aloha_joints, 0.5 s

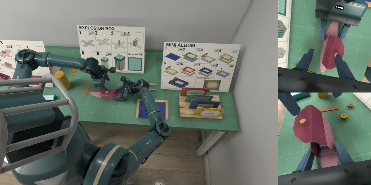R joints 57 18 -70 65 -71 66 -79, 484 42 32, -24 76 -61, 95 30 0, 53. L joints 91 33 -96 104 -100 75 -1, 475 86 126, 19 -10 -98, -94 -30 -15, 56. Torso joints 383. Base. Camera -4 -377 1056, 46 24 -85, 43 -90 -3
[1.588, 0.583, -1.683, 1.824, -1.738, 1.307, -0.010, 0.51, 0.989, 0.314, -1.217, 1.138, -1.232, 1.155, -1.372, 0.48, 0.383, 0.000, 0.000, 0.000]

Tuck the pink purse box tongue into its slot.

[1.551, 0.573, -1.666, 1.733, -1.644, 1.304, -0.108, 0.51, 0.988, 0.316, -1.217, 1.143, -1.235, 1.149, -1.365, 0.48, 0.383, 0.000, 0.000, 0.000]
